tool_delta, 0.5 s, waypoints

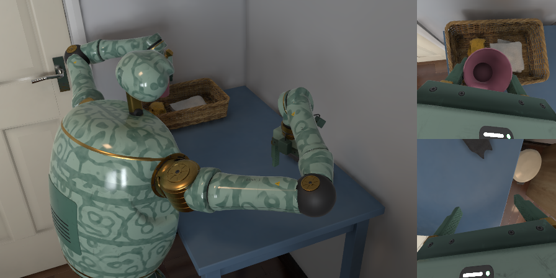R 198 749 1044, 0 100 0, 65 0 -76, 110. L -219 701 1620, -3 83 56, 100 0 5, 71. Base. Camera 1707, -2 52 85, 100 5 0

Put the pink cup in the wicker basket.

R500500500 L467499556500500500490
